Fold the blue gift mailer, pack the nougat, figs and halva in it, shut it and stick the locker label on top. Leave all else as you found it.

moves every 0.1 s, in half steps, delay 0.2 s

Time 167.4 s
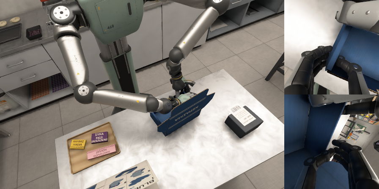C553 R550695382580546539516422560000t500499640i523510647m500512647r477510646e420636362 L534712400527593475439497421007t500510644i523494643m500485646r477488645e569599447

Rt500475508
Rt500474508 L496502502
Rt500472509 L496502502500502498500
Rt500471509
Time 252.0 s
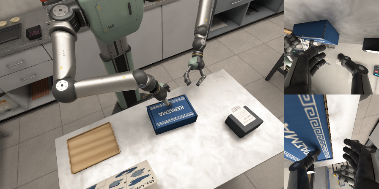C553 R511694390543587524472488595061t500461644i523541647m500539647r477539647e410618352 L548688408477544413597512480032t500525645i523476646m500476646r477477647e579605525

Rt500491501
Rt500490501
hold
R498510498t500489501 L500498498500498502500
R498496498 L512498494502492512500
R498480494t500495501i500498499m500498500r500498500 L522496487505486524500
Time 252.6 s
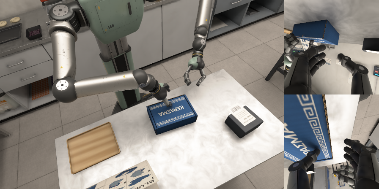C553 R511694390543587523472488595063t500459644i523541647m500541647r477541647e410618352 L548688408477544413597512480032t500525645i523476646m500476646r477477647e579605525

R494462482502500498500t500504500i500499499m500499500 L526494483505482532500
R487450472498500492500t500513499i500496500m500496500r500496500 L524494483505482532500r500499500
R481458464496502488500t500500499i500499500m500499500r500499500 L524494485505482532500
R479472459496502486500t500499500i500496500m500496500r500496500 L524494485505482532500
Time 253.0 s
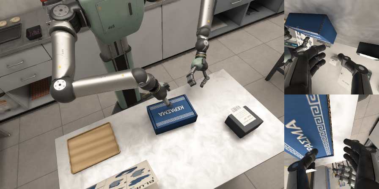C553 R510689387543587524472488595067t500455645i523540646m500540647r477540647e409616351 L553688405479542412595530492032t500525645i523476646m500476646r477477647e579605524

R479482455496502488500t500501500i500496500m500496500r500496500e450488495 L528496485507482532500
R479484453496500488500t500505500i500495500m500495500r500495500 L528496483507482532500
R481484452496500486500t500505500i500495500m500495500r500495500 L528494483505480532500
R479484453494502486500t500506500i500495500m500495500r500495500 L526494485505482532500
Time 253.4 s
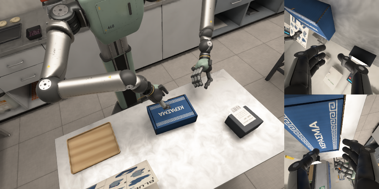C553 R506683378551584520472494596060t500458645i523536647m500536647r477536647e398613350 L559687401481541411585552506032t500525645i523476646m500476646r477476647e579606523

R479482455494502486500t500505500i500495500m500495500r500495500 L526496485505482532500
R479482455496502486500t500506500i500495500m500495500r500495500 L526496485505482532500t500501500
R479484455496502488500t500505500i500495500m500495500r500495500 L526496485507482530500
R479484453494502488500t500505500i500495500m500494500r500495500 L526494485507482532500
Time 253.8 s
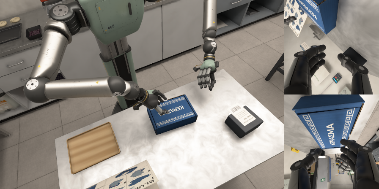C553 R503679367559579516473500596049t500464645i523531647m500531647r477531647e387612350 L566687398484540409568571519032t500525645i523476646m500476646r477476647e580606521

R481484454494500486500t500505500i500495500r500495500 L528494483505480532500
R479484455496500486500t500505500i500495500m500495500r500495500 L528496485505480532500
R479484455496502486500t500505500i500495500m500496500r500495500 L526496485507482532500
R481484456496502488500t500505500i500497500 L526494483507482532500i500499500m500499500
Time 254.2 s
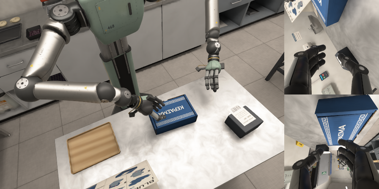C553 R499676357567573513474507596038t500469645i523525647m500525647r477525647e377611351 L572686394488540409546584531033t500526645i523476646m500476646r477476647e580607519

R487490472496502492500t500505500r500498500 L528494483505482532500e505498480
Rt500501500m500499500 L528494485505482532500
R498498502t500505499i500497499m500497499r500497499 L528494485505482532500
Rt500502500i500499500m500499500r500500501 L528496485507480532500
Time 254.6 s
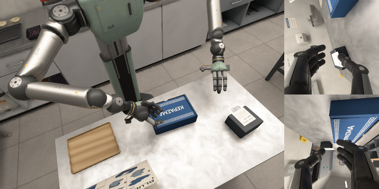C553 R496673349572569510476511596029t500474645i523522647m500522647r477521647e371611353 L579685391491541409520590538033t500526645i523475646m500475647r477476647e581607517

Rt500503499m500498499r500499499 L528496483507480532500
Rt500501500i500501500m500501500r500501500 L528498481505482530500
Ri500501500 L529512475505484528500
L527526473505486524500
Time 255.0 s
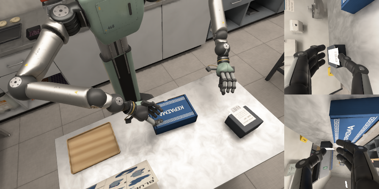C553 R496673349572569510476511596025t500477644i523521646m500520646r477520646e370611353 L585685387494543410492590543034t500526645i523475646m500475647r477476647e581607514

L518520482502492514500
L504506494
hold
hold
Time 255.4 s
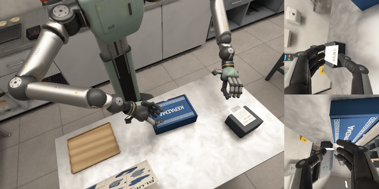C553 R496673349572569510476511596026t500477645i523521646m500521646r477521646e370611353 L590689382495544410476587544034t500526645i523475646m500475647r477476647e582610508

hold
hold
L502528496t500499500r500501500
L504554490t500496499i500502500m500502500r500503499
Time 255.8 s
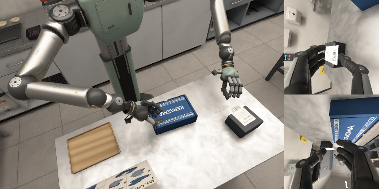C553 R496673349572569510476511596026t500477645i523521646m500521646r477521646e370611353 L590689383495544410476587544034t500526645i523475646m500475647r477476647e582610508

L508554482t500498500i500501500m500501500r500502500
L513532472t500496500i500504500m500505500r500504500
L515514466t500497500i500504500m500505500
L515504468i500501500m500501500r500501500
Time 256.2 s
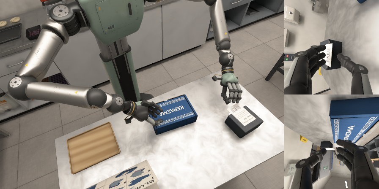C553 R496673349572569510476511596026t500477645i523521646m500521646r477521646e370611353 L592698379495544410476587544030t500524645i523476646m500476646r477478647e581615503

L509500480t500495499i500502500m500502500r500503499
Lt500499500i500502500r500501500
Lt500498500i500501500r500502500
hold
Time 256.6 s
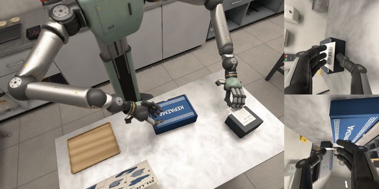C553 R496673349572569510476511596026t500477645i523521646m500521646r477521646e370611353 L595700374495544410476587543024t500521645i523479646m500479647r477480646e580619496

Lt500496500i500503500m500504500r500504500
Lt500496500i500504500m500505500r500505500
Lt500496500i500504500r500505500
Lt500496500i500504500m500505500r500505500
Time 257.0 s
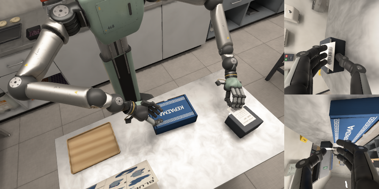C553 R496673349572569510476511596026t500477645i523521646m500521646r477521646e370611353 L595700374495544410476587543019t500519645i523481646m500482647r477483647e580619496

Lt500496500i500504500m500505500r500505500
Lt500496500i500504500m500505500r500501500
Lt500496500i500504500m500505500
Lt500496500i500505500m500505500
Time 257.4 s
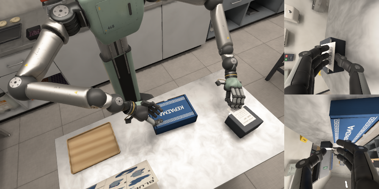C553 R496673349572569510476511596026t500477645i523521646m500521646r477521646e370611353 L595700374495544410476587543009t500514645i523486646m500487647r477487647e580619496

L498498500t500496500m500505500
Lt500496500i500505500m500505500
Lt500495500i500505500m500500499
Lt500495500i500505500m500500499
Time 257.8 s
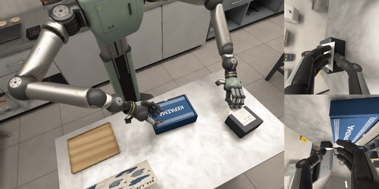C553 R496673349572569510476511596026t500477645i523521646m500521646r477521646e370611353 L595700374495544410476587544002t500511645i523490646m500492647r477486647e580619496

Lt500498499i500500499m500503499r500503499
Lt500497498i500500499m500507498r500504498
hold
Lt500496498i500501500r500505499
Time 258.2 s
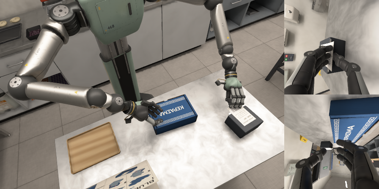C553 R496673349572569510476511596026t500477645i523521646m500521646r477521646e370611353 L595700374495544410476587543000t500509645i523494646m500491647r477486647e580619496

Lr500504499
Lm500505499
Lr500503499
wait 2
L498482502e504486498
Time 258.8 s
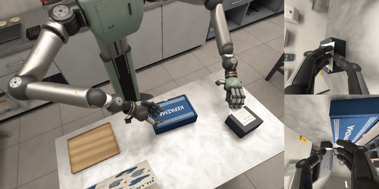C553 R496673349572569510476511596026t500477645i523521646m500521646r477521646e370611353 L595700374495544410476587543000t500510645i523495646m500493647r477487647e580619496

L498462502
L498448502
L498438502t500497499i500499500
L500424498t500498499
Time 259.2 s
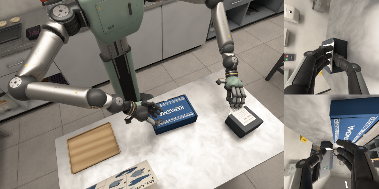C553 R496673349572569510476511596026t500477645i523521646m500521646r477521646e370611353 L595696373495544410476587544000t500509644i523495646m500493647r477489646e581616497

L502416494
L502414492
L502420492e506464506
L502450496e504476500
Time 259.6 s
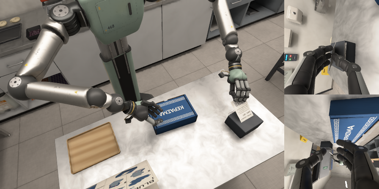C553 R496673349572569510476511596026t500477645i523521646m500521646r477521646e370611353 L595682373496544410476587543000t500508644i523494646m500494647r477490646e583609502

hold
hold
L498498502
L490498502
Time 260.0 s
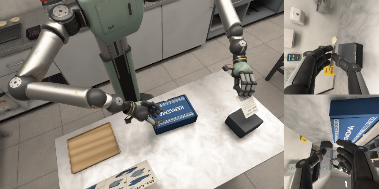C553 R496673349572569510476511596026t500477645i523521646m500521646r477521646e370611353 L596671372496544410476587544000t500508644i523494646m500494647r477490646e583604504

L456500505500504500500
L418502508500506500500
L400502509500506500500
L398500509500508500500
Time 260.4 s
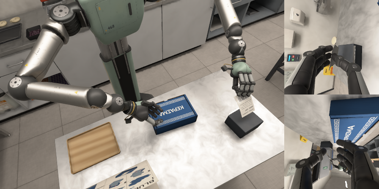C553 R496673349572569510476511596026t500477645i523521646m500521646r477521646e370611353 L593671372494544410476587544000t500508644i523494646m500494647r477490646e583604505

L398502509500508500500
L398502509500508500500
L398502507500508500500e502502486
L400502509500508500500
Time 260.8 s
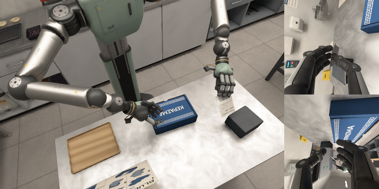C553 R496673349572569510476511596026t500477645i523521646m500521646r477521646e370611353 L571672373490544411479587545000t500508644i523494646m500494647r477490646e583606507

L400502509500508500500
L398502509500508500500
L400502509498508500500
L400504511500508500500
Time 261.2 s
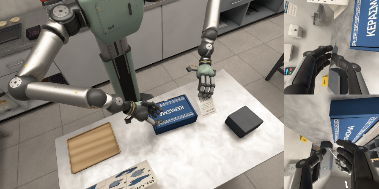C553 R496673349572569510476511596026t500477645i523521646m500521646r477521646e370611353 L549673374485544412481586547000t500508644i523494646m500494647r477490646e583607504

L402502511500506500500e495522462
L402506509500506500500e495522456
L416520508500506500500
R504502502 L434538512500506500500
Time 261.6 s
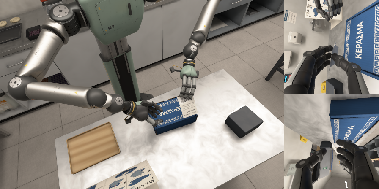C553 R496673349572569510476511596026t500477645i523521646m500521646r477521646e370611353 L528673376480544412484587547000t500508644i523494646m500494647r477490646e582612498

R530518507 L460552515
R556534515 L484560518
R571542518 L495560526
R568540514500502500500e570522492 L495552530e490526502
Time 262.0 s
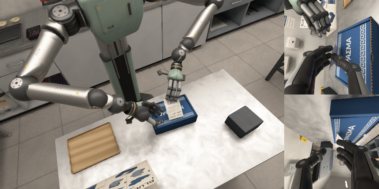C553 R499675349572569510476511596026t500477645i523521646m500521646r477521646e373612353 L513681378477544413486587548000t500508644i523494646m500494647r477490646e580619492

R540524511e546512495 L495530520
hold
Lt500499500m500504498
hold
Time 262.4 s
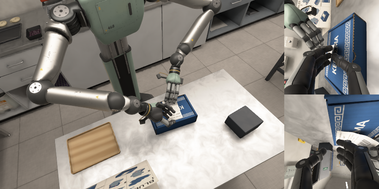C553 R512683352572569510476510597026t500477645i523521646m500521646r477521646e386617351 L512692383477544413486587548000t500508644i523494646m500494647r477490646e578624493

hold
hold
R502498502 L502500502
R502498502 L502500502
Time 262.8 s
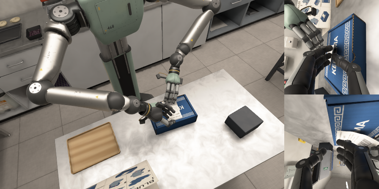C553 R511683352572569510477511597026t500477645i523521646m500521646r477521646e385617351 L512692383477544413486587548000t500509645i523494646m500494647r477490646e578625493

hold
R498498500
hold
hold
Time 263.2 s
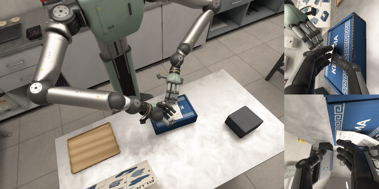C553 R512683352572569510477511597026t500477645i523521646m500521646r477521646e386617351 L512692383477544413486587548000t500509645i523494646m500494647r477490646e578624493

R532514513
R563530524
R553540525
R522538511
R502524504
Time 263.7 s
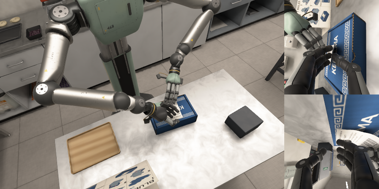C553 R519686355572569510477511597026t500477645i523521646m500521646r477521646e393620352 L512692383477544413486587548000t500509645i523494646m500494647r477490646e578624493

hold
Ri500502502
R494510502i500503502 Lm500503499
R492510510i500504502 Lt500499500m500501500
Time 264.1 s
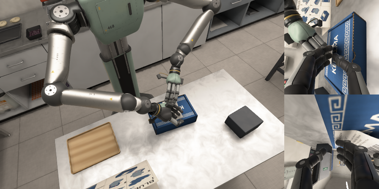C553 R522690356573568510477511597026t500477645i523519645m500521646r477521646e396623352 L512692383477544413486587548000t500510645i523494646m500494647r477490646e578625493

R488510518i500505503 Lt500501500m500499500
R488510516i500507503 L498494502i500499500r500499500
R492508510i500510504 L498490502t500502500i500498500m500499500r500498500
R494508506i500512504 L498490500m500498500
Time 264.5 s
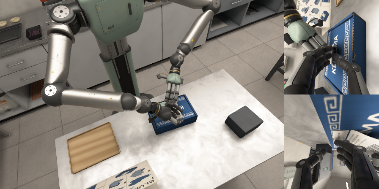C553 R522690358572568510477511597026t500477645i523515644m500521646r477521646e395623353 L512692383477544413486587548000t500510645i523494646m500494647r477490646e578625493

Ri500514504 L498490502t500503499i500496500m500496500r500496500
Ri500515505 L498492502t500506499i500494500m500493500r500494500
Ri500516505 Lm500493500r500495501
Ri500517505 Lt500504499i500496501r500498501
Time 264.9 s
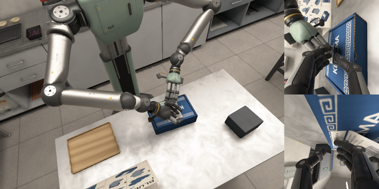C553 R521690358572568509477511597026t500477645i523515644m500521646r477521646e395623353 L512691382477544413486587548003t500513646i523492646m500492647r477488646e579624493

Ri500518505 Lt500502499
Ri500517504 L496498506i500498501r500502500
Ri500518504 L493498528t500499499
Ri500517504 L493498552498502502500t500498499
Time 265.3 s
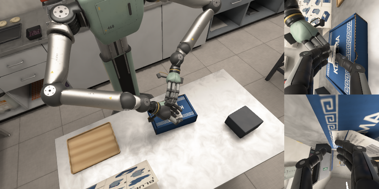C553 R521690358572568509477511597026t500477645i523517646m500521646r477521646e395623353 L512690382477544413486587548016t500519645i523486646m500486647r477484647e579624493

Ri500513503 L508496564498506504500t500496499
R494514500496500504500i500505502 L530492565498512506500t500496498i500499500m500499500r500499500
R496504492490504516500i500495501 L556488561498518510500t500495498
R500490486483506528500i500490500 L580488556498522512500t500496498i500498500m500498500r500498500e508434576
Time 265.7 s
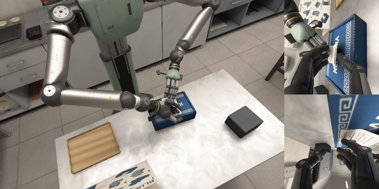C553 R521689359573568511477509597026t500477645i523537649m500521646r477521646e395623352 L512690390475543413486587547019t500521646i523486647m500485647r477485646e579623501

R500486488481506533500i500488499 L591488546498522512500e504440560
R498490494481506533500i500488498 L591486538496520510500t500501500i500497500m500498500r500498500
R494496498481508533500i500491497 L591486532496518508500t500502500i500497500m500498500r500498500
R494496498483508532500i500494498 L593486526498514508500t500503500
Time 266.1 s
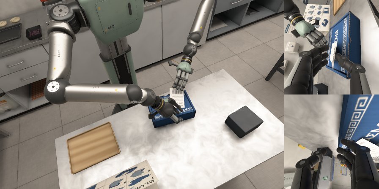C553 R521688357560580503478514597026t500477645i523531649m500521646r477521646e404617351 L527688402460539417486587548016t500517644i523484647m500484647r477484647e580611516

R496496498483508532500 L593486520498512506500t500506500i500496500m500496500r500496500
R496498498483508532500 L584488516498512504500t500506500
R496500498483508534500e599462527 L554492509
R496502498483508534500e597458533 L518494502500502502500t500504501
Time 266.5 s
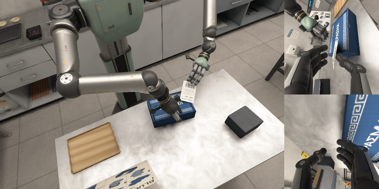C553 R520688357539591489479521595026t500477645i523522647m500521646r477521646e420610352 L547685408448534421485587547021t500520644i523481647m500482647r477482647e579605522

R496502498485508532500e595460542
R496506498487506528500e589464546 L494498502
R496516496490504518500e563478536
R496526496e535490521 Lt500499500
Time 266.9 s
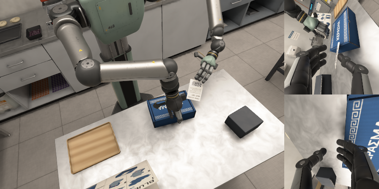C553 R520689356515596476478527594026t500477645i523522647m500521646r477521646e439601359 L555684409445533423485587548028t500525645i523479647m500479647r477479647e579605522

R496520498
R496508502
R494498514e510488506 Lt500498500
R493500528e512478508
